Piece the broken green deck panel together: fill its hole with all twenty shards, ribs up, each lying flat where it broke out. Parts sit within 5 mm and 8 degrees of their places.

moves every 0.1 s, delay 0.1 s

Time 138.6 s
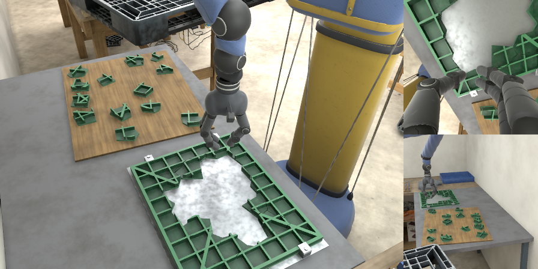C541 R512669441498600501400498500020t500479676i515521678m485521678e456513499

R477499547500511500500e475501549
R476498548500510500500t500499501i500501500e478500550
R476498546500509500500e480500551
R478499544501508499500e482503552
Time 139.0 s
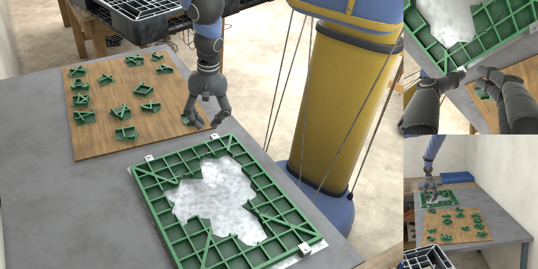C541 R501669462499600500401499517021t500477676i515521678m485521678e445512521

R480500541501507499500e481517559
R483502536500505500500e482529562
R485504530500504501500e486529555
R489505523501503501500e491527543
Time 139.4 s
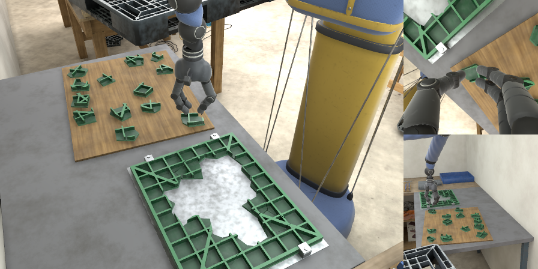C541 R492669481500600500404500527022t500477677i515522678m485521678e436518547

R494507514501502500500e495522528
R498509506e497520515
R500507502e499517511
R502505500
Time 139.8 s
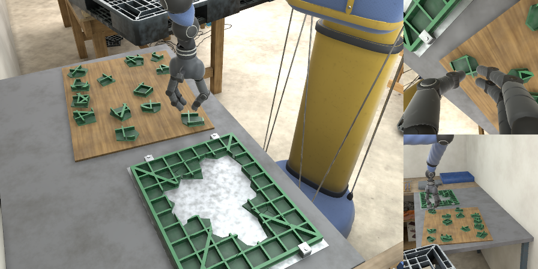C541 R488673488500600501405500531022t500477677i515522678m485521678e434528560

Re499513509
R501498500e499514512
R501501501e498509508
hold
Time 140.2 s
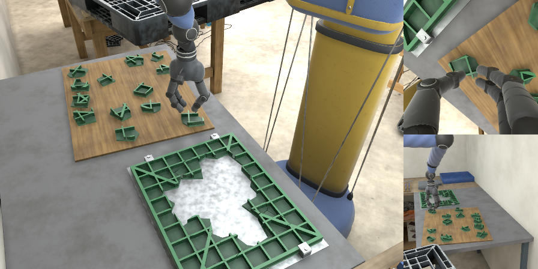C541 R488674488500600501405500531022t500477677i515522678m485521678e434534563

hold
hold
hold
hold
